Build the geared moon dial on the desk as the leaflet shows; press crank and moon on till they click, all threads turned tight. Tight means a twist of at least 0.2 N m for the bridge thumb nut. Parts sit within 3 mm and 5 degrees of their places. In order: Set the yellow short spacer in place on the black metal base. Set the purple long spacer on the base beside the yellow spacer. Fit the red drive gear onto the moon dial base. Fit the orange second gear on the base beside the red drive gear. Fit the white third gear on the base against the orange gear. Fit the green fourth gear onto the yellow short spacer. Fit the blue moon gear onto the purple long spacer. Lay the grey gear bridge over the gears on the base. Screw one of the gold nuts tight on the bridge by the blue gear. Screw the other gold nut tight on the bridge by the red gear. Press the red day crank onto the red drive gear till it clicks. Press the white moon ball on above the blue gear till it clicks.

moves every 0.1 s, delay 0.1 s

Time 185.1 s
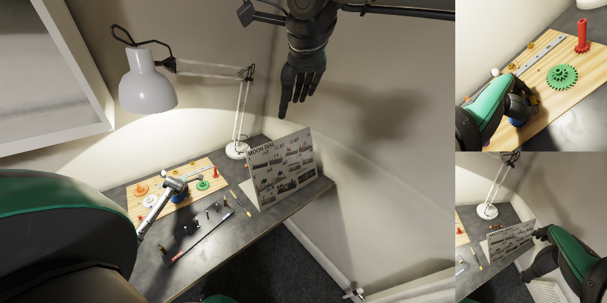C538 R537539343501600499547500588096t515488623i521606624m504606625r487607622l472604602e583505259 L444661371507600504537501407008t515469624i515435626m506457574r490460566l479461559e427606264

Lt501488497i502514496r500500497l501500497
Lt501490497i502513496m500500497r500500497l501500497
Lt501490497m500500497r500500497l501500497
Lm500500497r500500497
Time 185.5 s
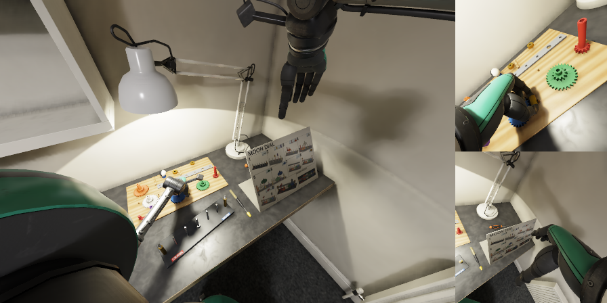C538 R537539343501600499547500588096t515488623i521606624m504606625r487607622l472604602e583505259 L444661371507600504537501407006t515467624i515436625m506456571r490460563l479461556e427606264

Lm500500497r500500497l500500498
Lm500500497r500500497l500500498
hold
Lm500500497r500499498l500499498
hold
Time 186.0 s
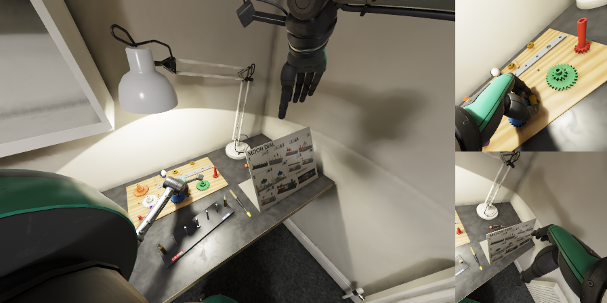C538 R537539343501600499547500588096t515488623i521606624m504606625r487607622l472604602e583505259 L444661371507600503537501407006t515467624i515436625m506456567r491460559l479461553e427606264

hold
L500498498t501490497m500499498r499499499l500499499
L500492498
L499484500
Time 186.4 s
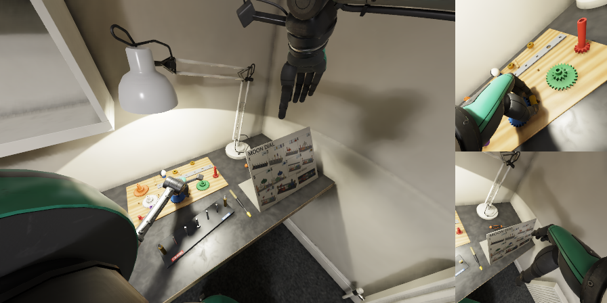C538 R537539343501600499547500588096t515488623i521606624m504606625r487607622l472604602e583505259 L444661371507600503537500407006t515467624i515436625m507456564r490459557l479460552e426606264

L498479500r500498499l500499499
L493475497
L486474494
L482479491
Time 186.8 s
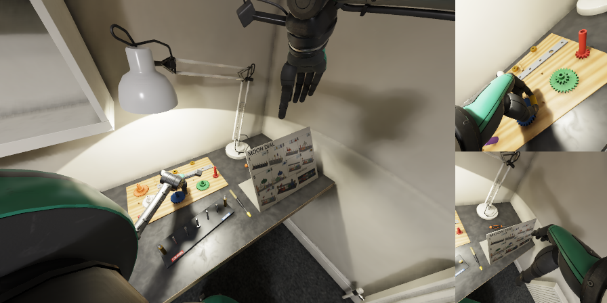C538 R537539343501600499547500588096t515488623i521606624m504606625r487607622l472604602e583505259 L444655370507600503537500407006t515467624i515436625m507455563r490458556l478458551e424605263

L479486488
L475495482
L472503476500501500500
L469511471500502500500
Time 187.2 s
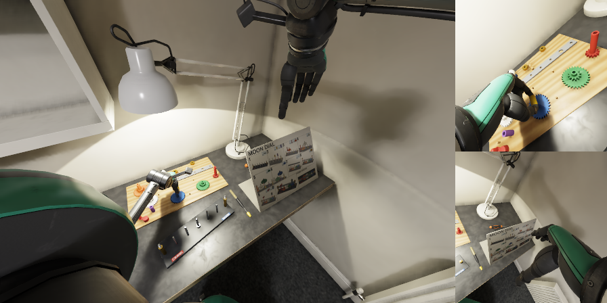C538 R537539343501600499547501588096t515488623i521606624m504606625r487607622l472604602e583505259 L435647365507600503537500407006t515467624i515436625m507455563r490457556l478458551e419603257

L469516470500502500500
L475518475500502500500
L484518483e492492483
L492514491500501500500e495495492
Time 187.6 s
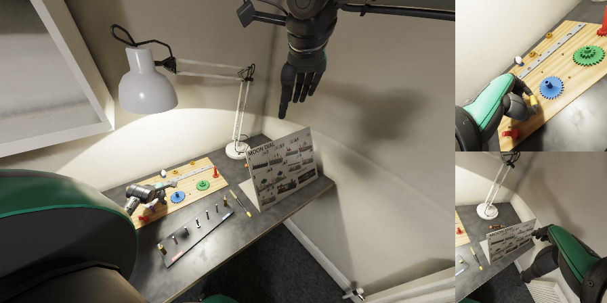C538 R537539343501600499547500588096t515488623i521606624m504606625r487607622l472604602e583505259 L423653354508600503534500406006t515467624i515437625m507455563r490457556l478458551e414599245

L497508497
L500503500
hold
hold
